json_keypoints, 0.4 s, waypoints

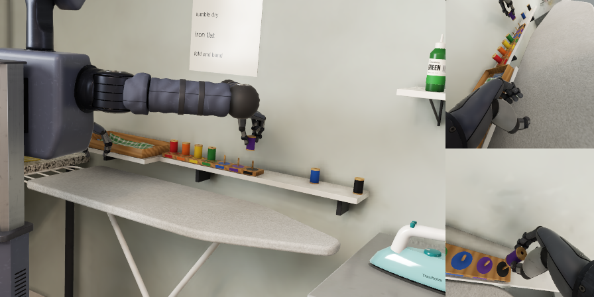R 620 -423 1090, 18 -8 -98, 89 -42 19, 25, tips 15 25 124, 23 65 125, 6 65 125, -10 43 56, -22 42 51. L 508 134 982, 5 -7 -100, -49 87 -9, 45, tips 15 -17 124, 21 -77 125, 4 -76 126, -13 -78 122, -28 -79 109. Base. Camera -1102 -988 1403, 92 36 -19, 37 -93 7
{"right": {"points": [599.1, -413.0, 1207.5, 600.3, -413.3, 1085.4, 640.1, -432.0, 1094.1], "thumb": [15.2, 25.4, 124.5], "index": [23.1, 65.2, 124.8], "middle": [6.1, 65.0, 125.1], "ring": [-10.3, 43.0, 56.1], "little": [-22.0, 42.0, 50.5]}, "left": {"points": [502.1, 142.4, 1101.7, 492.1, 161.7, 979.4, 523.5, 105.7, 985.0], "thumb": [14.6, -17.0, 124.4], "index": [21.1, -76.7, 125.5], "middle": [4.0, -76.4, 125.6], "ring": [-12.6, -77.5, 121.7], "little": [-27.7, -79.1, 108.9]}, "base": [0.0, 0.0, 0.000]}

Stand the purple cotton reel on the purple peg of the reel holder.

{"right": {"points": [605.4, -376.9, 1190.8, 613.1, -380.1, 1070.2, 639.7, -392.5, 1075.9], "thumb": [15.2, 38.4, 121.4], "index": [22.4, 60.6, 123.5], "middle": [6.0, 58.7, 122.7], "ring": [-10.6, 42.4, 56.0], "little": [-21.6, 42.0, 50.4]}, "left": {"points": [502.2, 142.3, 1101.7, 492.0, 161.7, 979.4, 523.7, 105.4, 985.0], "thumb": [14.8, -17.2, 124.4], "index": [21.0, -76.2, 125.5], "middle": [4.1, -76.2, 125.5], "ring": [-12.6, -77.6, 121.7], "little": [-27.6, -78.7, 108.9]}}
